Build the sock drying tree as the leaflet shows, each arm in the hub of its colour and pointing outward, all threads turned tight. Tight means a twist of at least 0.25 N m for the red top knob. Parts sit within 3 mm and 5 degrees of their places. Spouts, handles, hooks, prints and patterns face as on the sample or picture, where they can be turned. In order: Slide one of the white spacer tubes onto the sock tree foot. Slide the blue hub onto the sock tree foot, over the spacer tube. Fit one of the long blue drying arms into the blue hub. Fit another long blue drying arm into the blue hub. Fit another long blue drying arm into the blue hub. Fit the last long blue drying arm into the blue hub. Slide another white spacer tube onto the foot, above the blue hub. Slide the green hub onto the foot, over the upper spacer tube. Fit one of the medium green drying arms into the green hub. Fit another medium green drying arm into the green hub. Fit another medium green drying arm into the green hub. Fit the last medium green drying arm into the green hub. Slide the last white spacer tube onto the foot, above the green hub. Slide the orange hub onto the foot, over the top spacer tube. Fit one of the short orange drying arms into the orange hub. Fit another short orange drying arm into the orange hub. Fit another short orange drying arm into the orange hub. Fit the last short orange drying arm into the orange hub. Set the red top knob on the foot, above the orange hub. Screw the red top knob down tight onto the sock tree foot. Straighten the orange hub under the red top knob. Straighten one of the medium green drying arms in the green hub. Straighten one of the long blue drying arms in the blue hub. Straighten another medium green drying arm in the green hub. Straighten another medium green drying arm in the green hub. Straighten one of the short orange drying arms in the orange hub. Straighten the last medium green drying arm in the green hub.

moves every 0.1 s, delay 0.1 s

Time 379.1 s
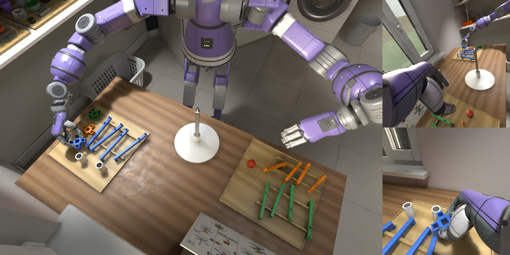C559 R379708357548584475454500411017t515524624i515567625m507545563r489542556e395645454 L579651333482597519594511534045t515483624i521423625m504423625r488422622e618636395

R560470500500472499500
R559470500500473499500
R561470499500474499500
R560471499500476500500
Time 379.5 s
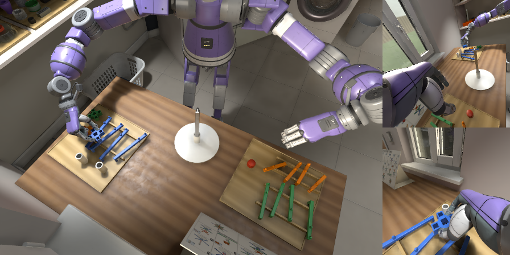C559 R406695359554584497495500400017t515524624i515567625m507545563r489542556e393639455 L579651333482597519594510534045t515483624i521423625m504423625r488422622e618636395

R561472499500478500500
R560473500500481499500
R562472500500483499500e501499487
R562472500500485499500e502500484
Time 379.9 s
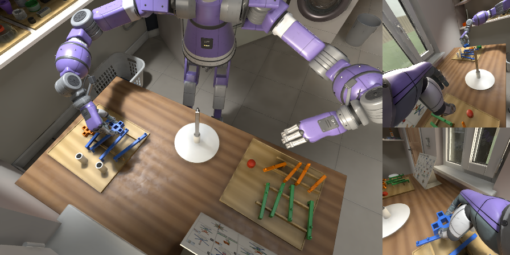C559 R431683361552584512522500403017t515524624i515567625m507545563r489542556e394639451 L579651333482597519594510534045t515483624i521423625m504423625r488422622e618636395

R560473500501486500500e503502481
R560473500500488500500
R560473501500490499500
R561473501500491499500
